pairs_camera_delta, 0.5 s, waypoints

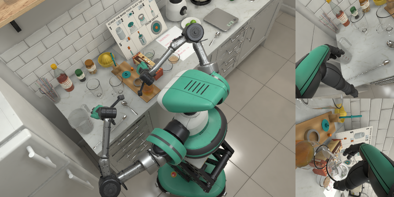R 5 -165 1422, 50 -13 86, -79 -48 39, 75, tips 15 2 125, 24 93 125, 6 91 125, -10 42 56, -22 42 51. L -224 100 1252, 12 51 85, 78 49 -40, 96, tips 15 12 123, 21 -106 124, 4 -106 125, -12 -107 122, -28 -104 102. Base. Camera 2229, -12 -50 -85

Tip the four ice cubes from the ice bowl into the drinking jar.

R: position x=-5 y=+7 z=-4 rotation rx=+9.5 ry=+5.2 rz=-4.4 grip=-15 thumb thumb_x=+2 thumb_y=+28 thumb_z=-1 index index_x=-3 index_y=-17 index_z=+0 middle middle_x=+0 middle_y=-13 middle_z=-1 ring ring_x=+0 ring_y=+1 ring_z=+0 little little_x=+1 little_y=+0 little_z=+1 | L: position x=+0 y=+0 z=+0 rotation rx=+0.1 ry=+0.0 rz=+0.0 | base forward=+0 left=+0 turn_left=+0.0
